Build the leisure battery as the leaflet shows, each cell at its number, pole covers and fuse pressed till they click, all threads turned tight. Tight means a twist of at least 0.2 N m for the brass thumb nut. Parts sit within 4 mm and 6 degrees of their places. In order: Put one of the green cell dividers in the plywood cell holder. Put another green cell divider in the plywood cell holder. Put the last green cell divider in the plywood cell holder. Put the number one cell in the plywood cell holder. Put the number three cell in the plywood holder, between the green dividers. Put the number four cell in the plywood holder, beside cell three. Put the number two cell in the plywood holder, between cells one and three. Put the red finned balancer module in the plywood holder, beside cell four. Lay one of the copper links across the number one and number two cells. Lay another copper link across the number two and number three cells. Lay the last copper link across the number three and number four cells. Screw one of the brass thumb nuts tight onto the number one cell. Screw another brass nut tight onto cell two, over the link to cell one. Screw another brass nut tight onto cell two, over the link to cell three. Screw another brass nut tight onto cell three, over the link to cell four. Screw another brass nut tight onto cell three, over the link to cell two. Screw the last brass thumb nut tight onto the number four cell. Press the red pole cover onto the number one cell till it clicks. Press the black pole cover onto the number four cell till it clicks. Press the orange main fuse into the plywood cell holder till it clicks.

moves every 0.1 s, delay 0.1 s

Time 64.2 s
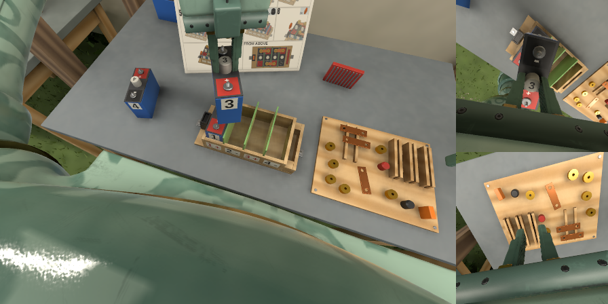C567 R614584280500600500405500532022e636535211 L502563319500600500600500507024e432528333 E519568

L548508487500525500500e550510500
L541514489500522500500e542511497
L526519493500514500500e525516497
L512522496500507500500e511521498
L503517498e503517499
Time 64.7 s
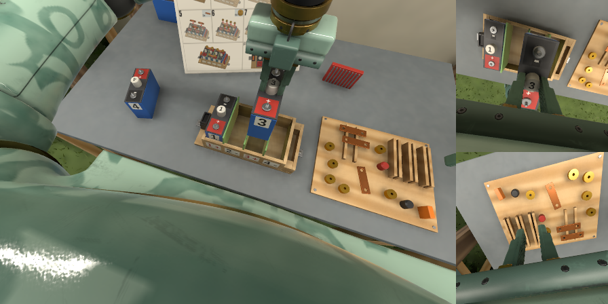C567 R613584280500600500405500532022e635535211 L522572314500600500595500470024e455535334 E519568

L501510499e500509499
L500502499500500500500e499502500
L500498499e499499500
Le499498501
hold
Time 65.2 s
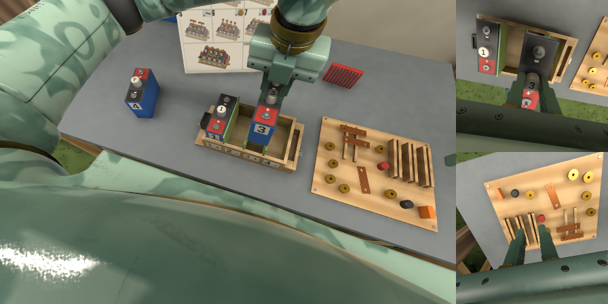C567 R614584280500600500405500532022e636535211 L523577314500600500595500469024e456541333 E519568

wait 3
L499496499
hold
L499496499
hold
hold
L499498499501500500500
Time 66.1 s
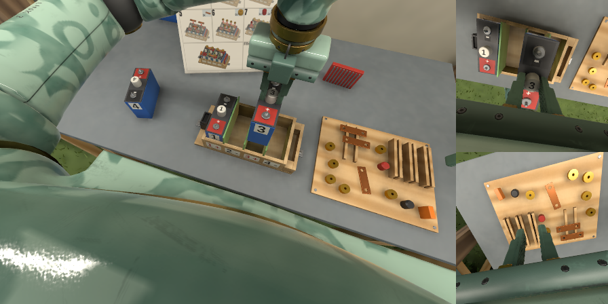C567 R614584280500600500405500532022e636535211 L523577314500600499595500469024e456541333 E519568

L499501499502500499500
L499503499
L499504498501500500500
L499504499
L500503499
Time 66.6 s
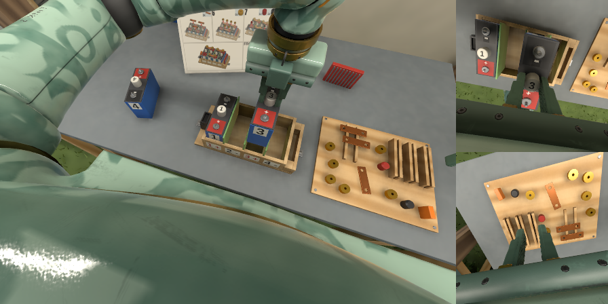C567 R614584280500600500405500532022e636535211 L523579314500600502595500469024e456543333 E519568

L500501499
L499500499
L499498499
hold
hold
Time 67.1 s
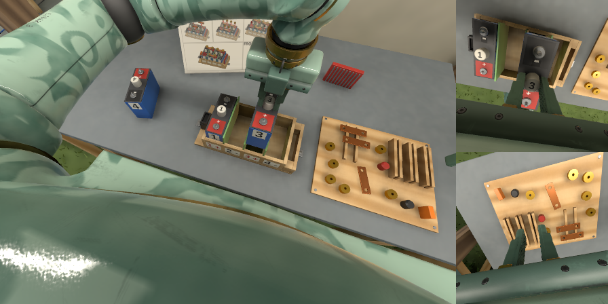C567 R614584280500600500405500532022e636535211 L523582314500600502595501469024e456545333 E519568

L500500499
L500505499
L500510499
L499514500
L499517500
L499517499
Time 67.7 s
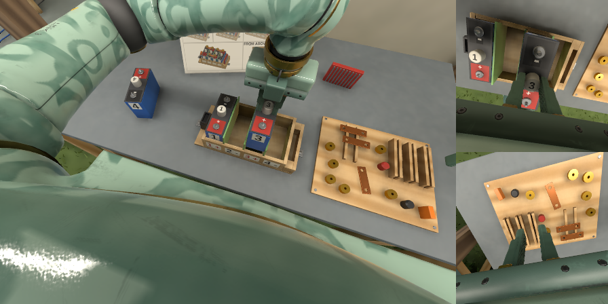C567 R614584280500600500405500532022e636535211 L523587314500600502595500469024e455550332 E519568

L500517499
L500517499
L499516499
L499513499
L499508499
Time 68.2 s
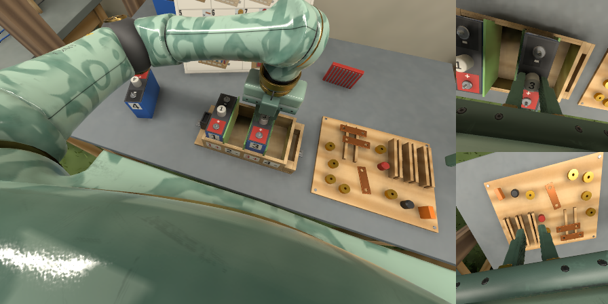C567 R614584280500600500405500532022e636535211 L523599314500600502595500469024e454559329 E519568

L500503499
hold
hold
hold
L499500499500500500519
hold
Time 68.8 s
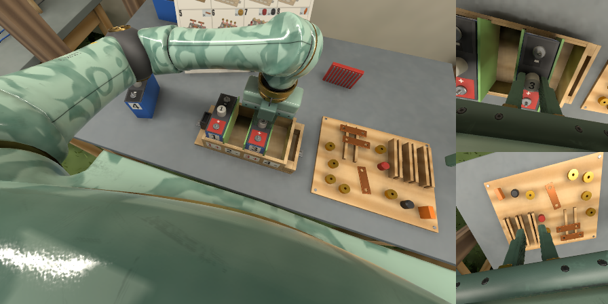C567 R614584280500600500405500532022e636535211 L523602314500600502595501469024e454562328 E519568

hold
hold
L500497500
L500492499
L498483499e501489504
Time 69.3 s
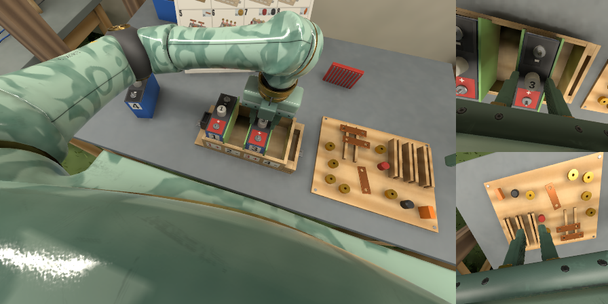C567 R614584280500600500405500532022e636535211 L523601314500600502595501469043e454562328 E519568

L497473501
L488469505500499500500
L473472510500498500500
L459479516500497500500
L450486520499496500500e448490501
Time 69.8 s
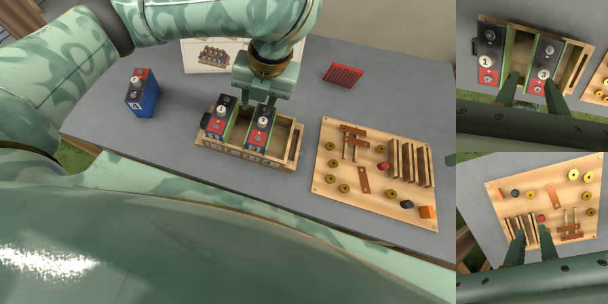C567 R613584280500600500405500532022e635535211 L515588317500600503596500471043e449551332 E519568

L445491522499495500500e442495496
L443493522499495500500e441498490
L444495522499495501500
L444497522500495501500
L443500522500495501503
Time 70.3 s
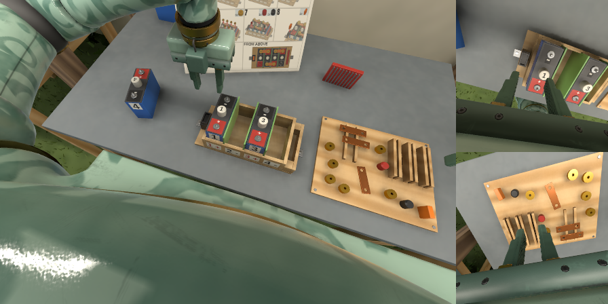C567 R614584280500600500405500532022e636535211 L486584329501600501598499479043e419548329 E519568

L443501523500495501500
L443503523499495501500
L443505522499495501500e459501469
L445506522500496500500
L445507522500496500500
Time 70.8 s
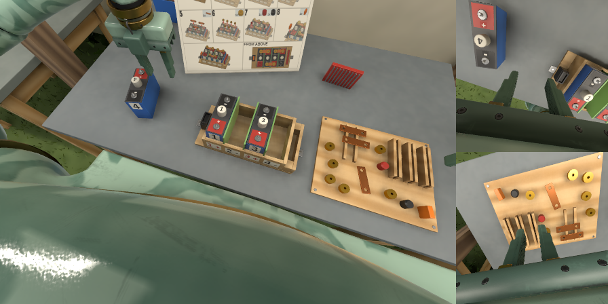C567 R614584280500600500405500532022e636535211 L456586340501600500599499488046e393548315 E519568

L448509520500496501500
L455512517500496501500
L468514513500497501500
L483513507
L494509502
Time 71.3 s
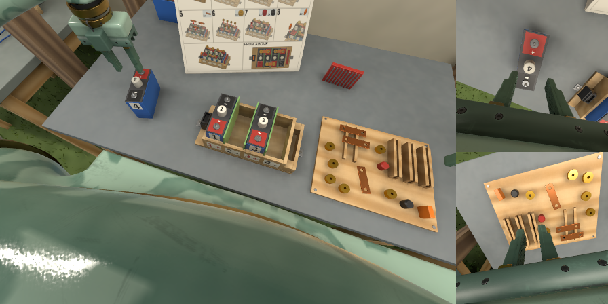C567 R614584280500600500405500532022e636535211 L434592350500600500600500494046e381545302 E519568

L499504500
hold
L500500499500499500500
hold
hold
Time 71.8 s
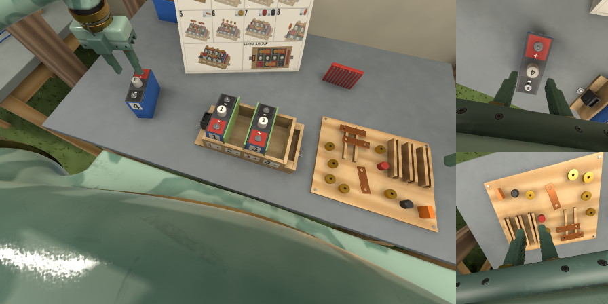C567 R614584280500600500405500532022e636535211 L433593350500600500600500495046e380546301 E519568

L501503500
L501508500
L501515500
L500519500
L500519499
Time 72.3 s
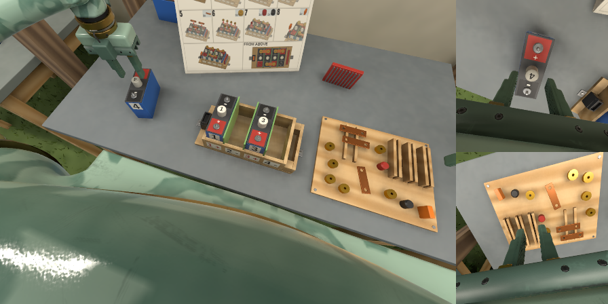C567 R614584280500600500405500532022e636535211 L433598350500600500600500495046e381547301 E519568

L500516499
L500510500
L500506500
L500502500
hold
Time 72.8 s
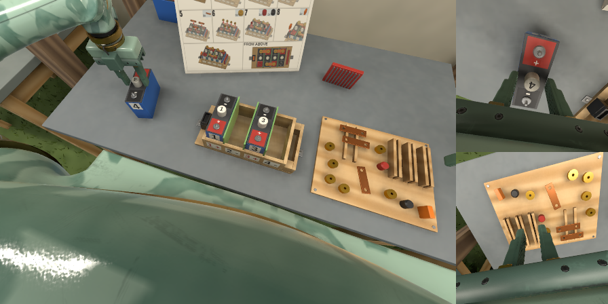C567 R614584280500600500405500532022e636535211 L433605350500600500600500495046e381549301 E519568

hold
L500499500500499500460
L500500500500499500460
L500500499500500500472
hold
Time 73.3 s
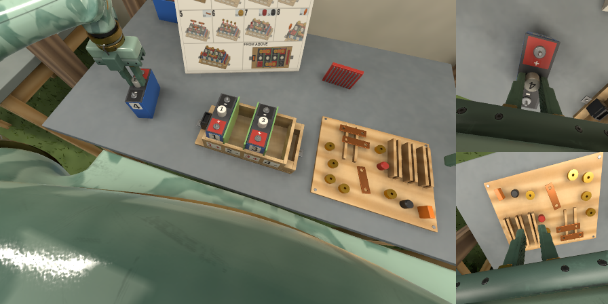C567 R614584280500600500405500532022e636535211 L433605350500600500600500496023e381549300 E519568

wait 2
L500495499
L500488499
L503474499
L508463497
L520460492501502499500
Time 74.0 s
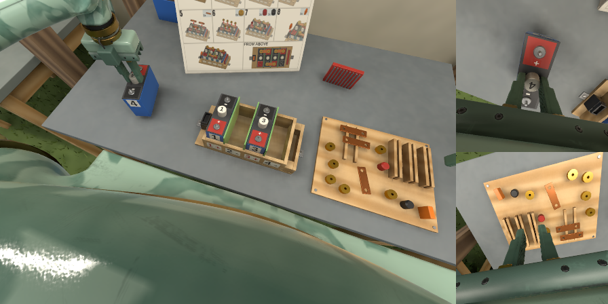C567 R614584280500600500405500532022e636535211 L434599349499600499600500496024e381548301 E519568

L531459488501503499500
L540461485501503499500
L544464484501503500500
L545468483501504500500
L546468482501504499500
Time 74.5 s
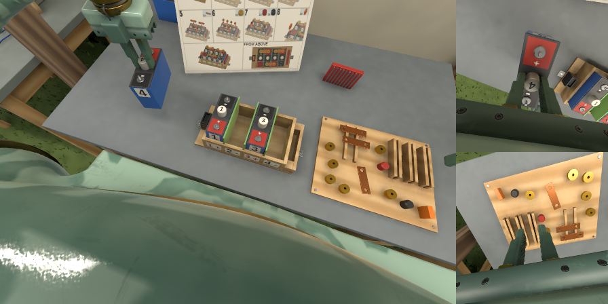C567 R614584280500600500405500532022e636535211 L452581342499600499600501491024e388545311 E519568

L547469481501504499500
L547470481500504499500e534476527
L548472480500504499500e538474525
L548474480501503500500e540470522
L549479480501504500500e543472519
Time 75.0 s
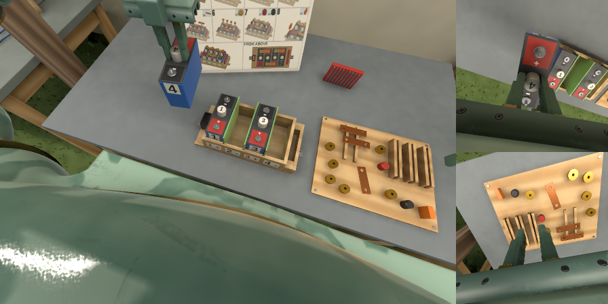C567 R614584280500600500405500532022e636535211 L477567332500600499599500484024e406535325 E519568

L551484479500504500500
L552490479500504500500
L552494479500504500500
L552497478500504499500
L552499478500504499500
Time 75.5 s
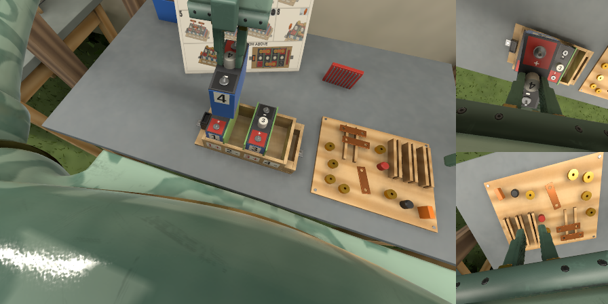C567 R614584280500600500405500532022e636535211 L504563322499600499597501477024e433525333 E519568

L551501479500504500500
L550503480500504500500e555505495
L547507481500504500500e549511493
L540513483500503499500e542513491
L526519489e527517493
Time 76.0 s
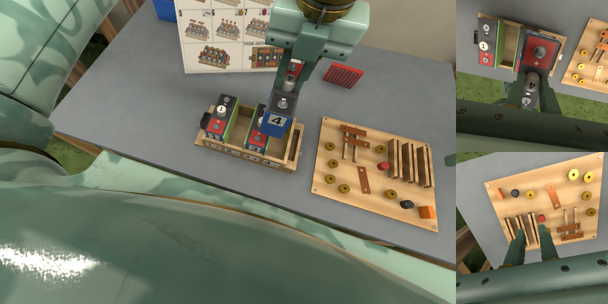C567 R614584280500600500405500532022e635535211 L530566312499600500595501470024e461527332 E519568

L513522494500501500500e514520496
L504518498e506516498
L501510499e500509500
L499503499e497503501
Le499500500
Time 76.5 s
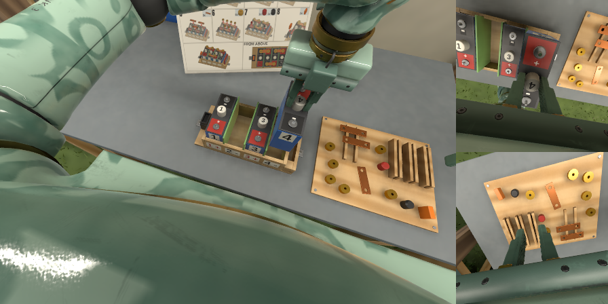C567 R614584280500600500405500532022e636535211 L536577309500600499595500469024e469536330 E519568

hold
hold
L500499500499500500500
L501501500499499500500
L501503500499499500500
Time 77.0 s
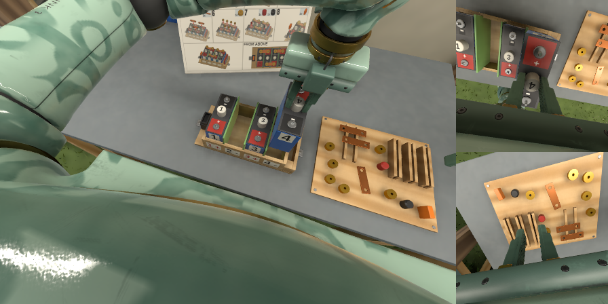C567 R614584280500600500405500532022e636535211 L536578309499600499595500469024e469537330 E519568

L500503499
L500503499499500500500
L499503499
L499501499
L499499499
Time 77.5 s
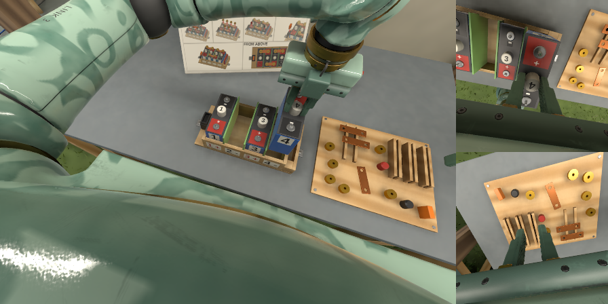C567 R614584280500600500405500532022e636535211 L536582309499600497595500470024e469541330 E519568

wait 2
L500496499
hold
L500497499
L499500499
L499505499
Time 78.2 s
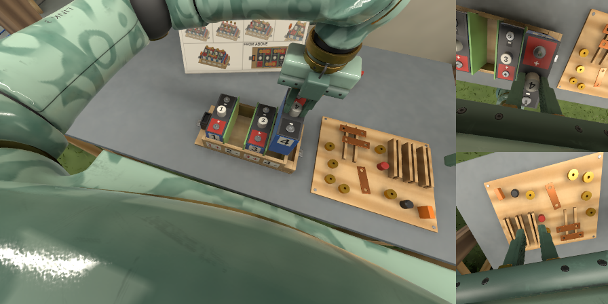C567 R614584280500600500405500532022e636535211 L537582309499600497595500470024e469541330 E519568

L499510499
L499514499
L499516499
L499517499
L499518499
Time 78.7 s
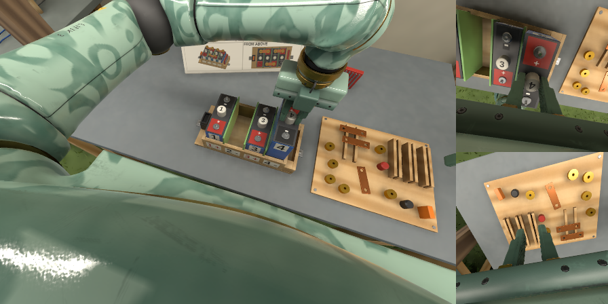C567 R614584280500600500405500532022e636535211 L536591309499600497595500470024e468547329 E519568

L500519499
L500516499
L499513499
L499507499
L500502500
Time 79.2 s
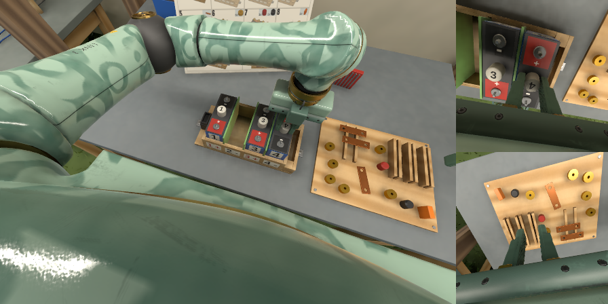C567 R614584280500600500405500532022e636535211 L536602309499600497595500469024e467556327 E519568

L500499499
hold
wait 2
L499500499500500500519
hold
hold
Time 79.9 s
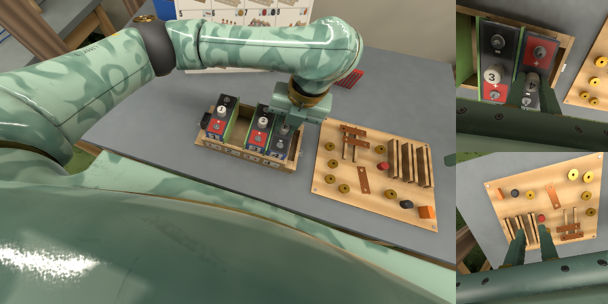C567 R614584280500600500405500532022e636535211 L536603309500600497595500469032e467557327 E519568

L500500500
L500497500
L500492500
L500486500501500500500
L499479500502500500500
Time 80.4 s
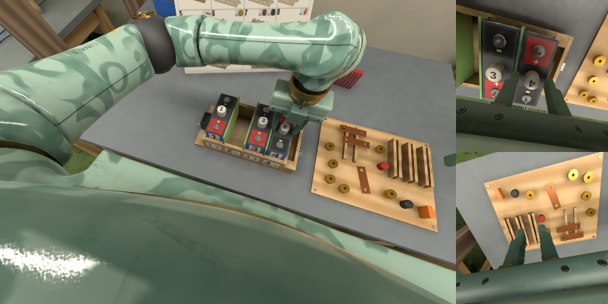C567 R614584280500600500405500532022e636535211 L536600309499600497595500470043e467556327 E519568

L499477500
L500482500501500499500
L500489500
hold
hold
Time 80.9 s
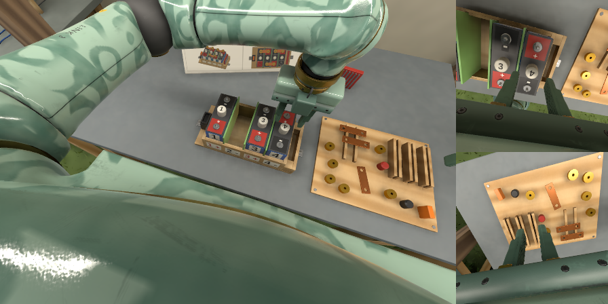C567 R614584280500600500405500532022e636535211 L536592310500600500595499470043e468548329 E519568

hold
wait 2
B500504494
B501511482
B502519469
B504525458
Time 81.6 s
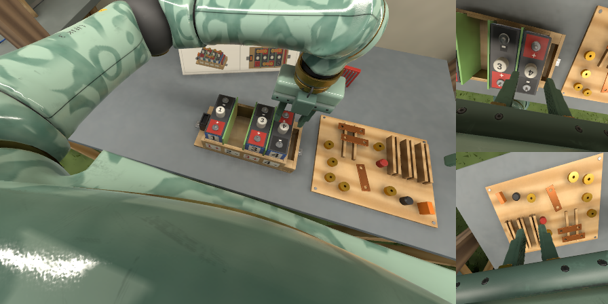C567 R613584280500600500405500532022e636535213 L536592310500600500595500470043e467548329 E519568

B505531448
B506537438
B506541431
B507544426
B508546423
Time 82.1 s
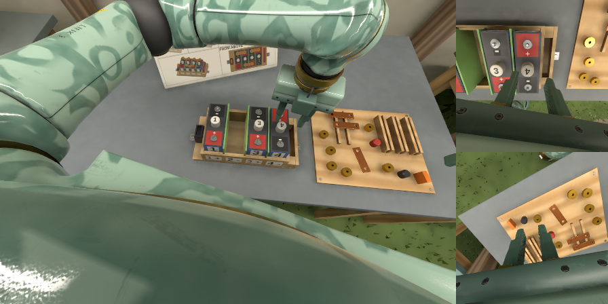C567 R614584280500600500405500532022e638535214 L536592310500600500595500470043e467548328 E519568

B508546424
B507544425
B507543427
B506539434
B505535442
